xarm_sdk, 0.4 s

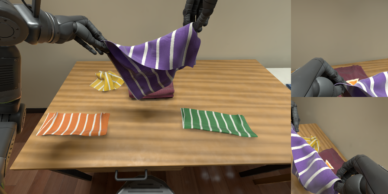R 461 -126 1250, -3 8 -100, 91 41 1, 0, tips 17 43 123, 21 59 124, 4 53 126, -12 51 122, -28 53 109. L 480 125 1192, 20 -60 -77, -98 -12 -16, 0, tips 14 -42 125, 23 -51 126, 3 -47 125, -12 -47 122, -28 -49 110. Base. Head 0 46. Camera 121 0 1374, 65 0 -76, 0 -100 0
right.set_servo_cartesian([460.8, -125.8, 1250.5, 179.7, -4.8, 114.0])
right.set_gripper_position(0)
right.move_thumb(16.8, 43.4, 123.5)
right.move_index(21.4, 58.9, 124.1)
right.move_middle(4.1, 52.9, 126.3)
right.move_ring(-12.5, 51.0, 121.9)
right.move_little(-27.9, 53.1, 109.0)
left.set_servo_cartesian([480.1, 124.8, 1192.4, -168.5, -38.0, -90.1])
left.set_gripper_position(0)
left.move_thumb(14.2, -41.7, 125.1)
left.move_index(22.8, -50.8, 125.8)
left.move_middle(3.4, -46.8, 124.9)
left.move_ring(-12.1, -46.7, 121.9)
left.move_little(-28.0, -48.6, 109.6)
base.move(0.0, 0.0, 0.0)
head.move(0.0, 45.8)

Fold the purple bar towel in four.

right.set_servo_cartesian([462.4, -124.6, 1216.5, 179.7, -8.5, 111.9])
right.move_thumb(18.8, 68.7, 111.0)
right.move_index(20.5, 47.8, 119.8)
right.move_middle(4.8, 42.1, 121.0)
right.move_ring(-12.5, 51.6, 121.7)
right.move_little(-27.9, 53.6, 109.0)
left.set_servo_cartesian([480.2, 125.2, 1224.6, -170.5, -24.3, -89.9])
left.set_gripper_position(2)
left.move_thumb(18.4, -72.5, 110.1)
left.move_index(18.6, -32.8, 117.8)
left.move_middle(4.7, -39.3, 121.1)
left.move_ring(-12.1, -47.3, 121.9)
left.move_little(-28.0, -48.6, 109.5)
base.move(0.0, -0.1, 0.0)
